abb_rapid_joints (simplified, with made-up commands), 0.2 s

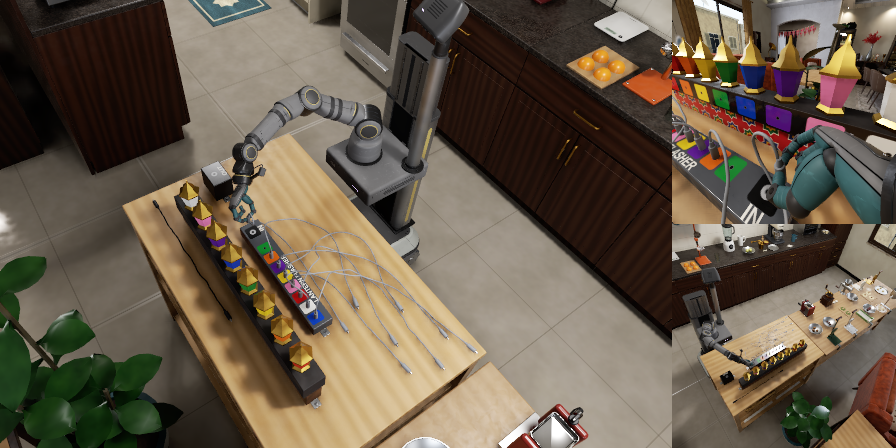R joints 32 59 66 64 -20 41 13, 650 145 91, -12 64 -76, 99 15 -3, 3, tips 15 28 90, 17 48 92, 5 38 53. Torso joints 415. Base. Camera 1065 1100 1444, -38 -47 -80, -82 57 5
MoveAbsJ [32.5,59.3,65.8,64.4,-19.6,41.2,13.3], v10, fine, tool0;
g_MoveTo 2.8;
Set_thumb [14.7,27.7,90.3];
Set_index [17.5,48.4,91.8];
Set_middle [5.4,37.7,52.7];
Set_torso [415.4];
Set_base [0.0,0.0,0.0];

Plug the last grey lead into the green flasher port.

MoveAbsJ [28.9,63.1,66.9,65.6,-17.6,34.1,14.3], v300, fine, tool0;
g_MoveTo 0.1;
Set_thumb [16.3,35.2,86.8];
Set_index [17.4,40.0,86.5];
Set_middle [5.4,37.6,52.4];
